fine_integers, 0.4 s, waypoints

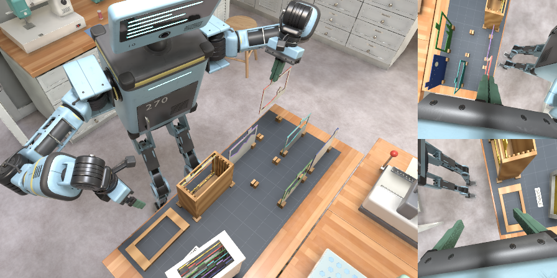R 398 -298 196, -9 32 -94, 97 26 -1, 110. L 345 299 329, 8 -30 -95, -97 -23 -1, 1. Base. Camera 897 -333 1004, -52 34 -78, 55 83 0
39781,-29850,19585,-17396,-22613,-2912,11000,34520,29923,32937,22990,-18115,3741,138,0,0,0

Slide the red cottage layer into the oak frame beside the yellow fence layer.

39812,-29902,19511,-17395,-22601,-2912,11000,37939,15589,34494,22999,-18124,3664,22,-3,3,0
